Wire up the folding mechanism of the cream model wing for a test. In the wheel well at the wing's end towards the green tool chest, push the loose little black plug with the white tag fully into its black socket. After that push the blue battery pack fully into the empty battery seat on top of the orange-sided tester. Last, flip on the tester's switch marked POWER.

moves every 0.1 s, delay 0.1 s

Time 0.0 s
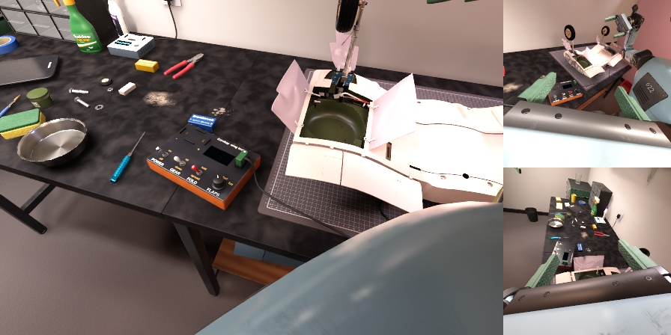C550 R547513332423535553538459583110e625556283 L420513303588530537540494409110e373539220

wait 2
R500501501
R500502503499500500500
R500504505498500500500e498502504
R499505506498500500500e497504506
R499506508497500500500e496504508
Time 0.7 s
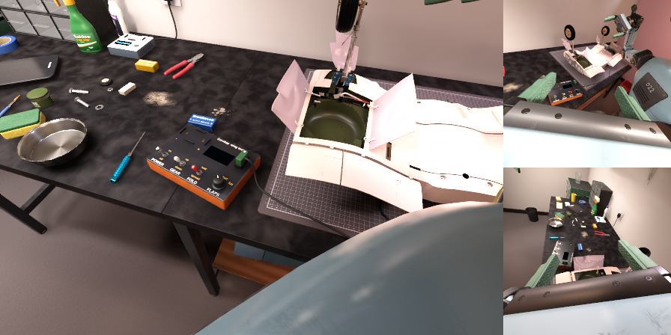C550 R547514332423535553538459583110e625557283 L420513303588530537540494409110e373539221

R499508509496500500500e496505508
R498510511496500499500e495504510
R497511512495500499500e495504511
R496513513495500499500e493505512
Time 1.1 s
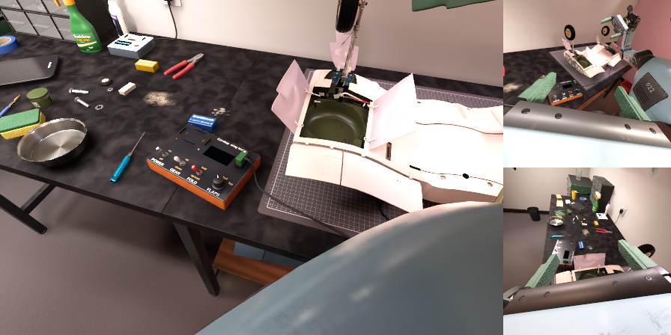C550 R547517336423538551538464585110e623559287 L420513303588530537540494409110e373539220

R495515514494500498500e493505513
R494516515494499497500e492504515
R492517516494499497500e491504516
R491519516493500496500e491504516
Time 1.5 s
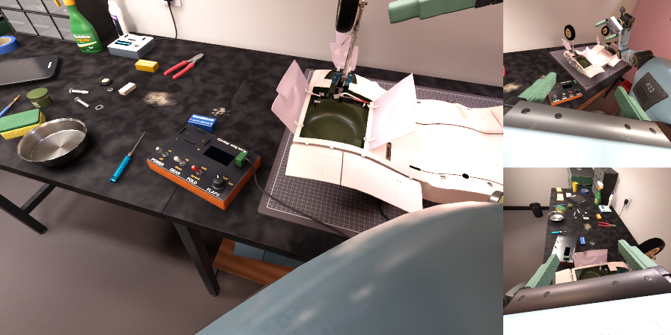C550 R545523342423544547537470588110e620561293 L420513303588530537540494409110e373539221

R490520516493500495500e490502518
R489521516493499494500e491502517
R489522516493499494500e489501517
R488523515494500493500e489499517
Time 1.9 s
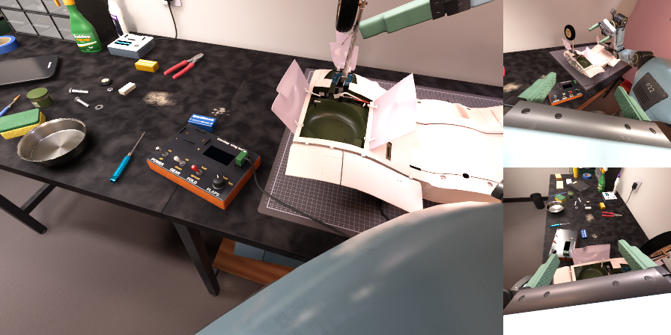C550 R540533349426554540533478592110e616562300 L420513303588530537540494409110e373539220

R488524515494500491500e489498518
R489524514494500490500e488497519
R490524514494500489500e488497518
R490525513494501489500e488496517
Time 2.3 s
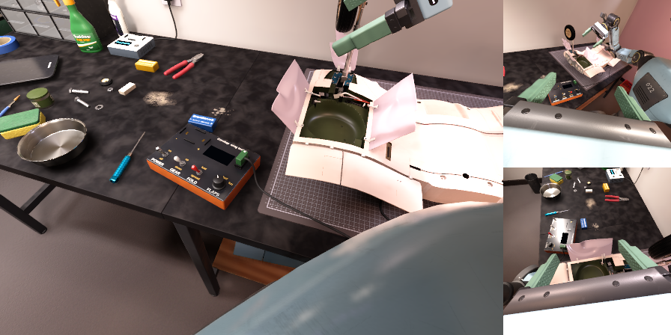C550 R535542355432565534530482594110e611561308 L420513303588530537540494409110e373539221

R492524512495501488500e489494516
R494524511496501487500e490493515
R496523511496501487500e490492514
R498522511497502486500e491491513
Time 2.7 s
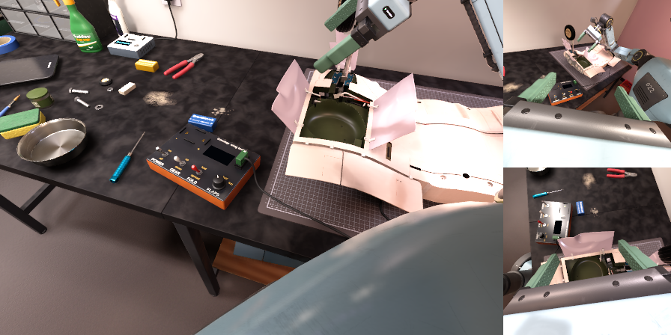C550 R531554361447580528527485595110e607559315 L420513303588530537540494409110e373539221

R501521511498503486500e491491512
R503520511498503486500e492491511
R505518510498503486500e493490510
R507516509499503486500e494489509
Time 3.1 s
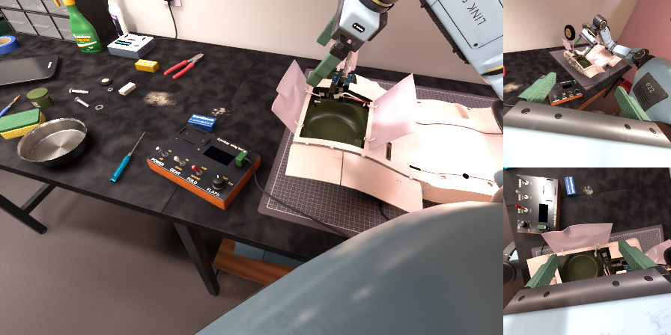C550 R531563365466590526527483595110e603555320 L420513303588530537540494409110e373539220

R509514509499504487500e495490508
R510512509499504487500e496491507
R511511508500504487500e496491506
R512509508500504488500e497491505
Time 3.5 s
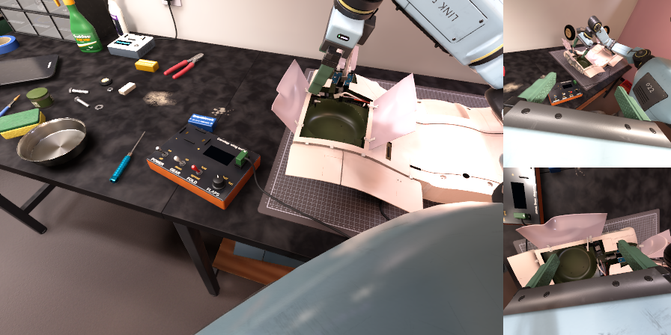C550 R534570369487596525527479594110e600551324 L420513303588530537540494409110e373539221

R512508507500504489500e498492504
R512506506500503490500e497493504
R511505505501503491500e500493502
R510504505501503493500e499495502
